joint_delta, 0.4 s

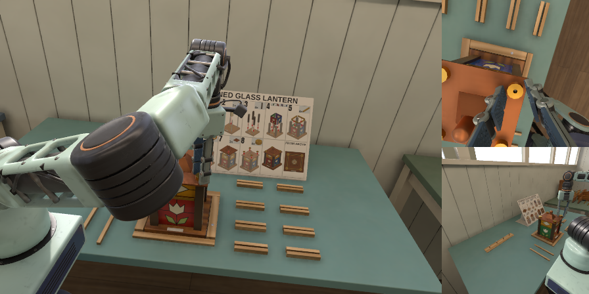R joints 120 67 104 114 -63 92 -121, 241 -343 214, 0 0 -100, -88 -47 0, 33. Torso joints 356. Base. Camera -375 -400 657, 86 2 -51, 7 -99 8

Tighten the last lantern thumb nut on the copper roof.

R491530513501480525368500 T502
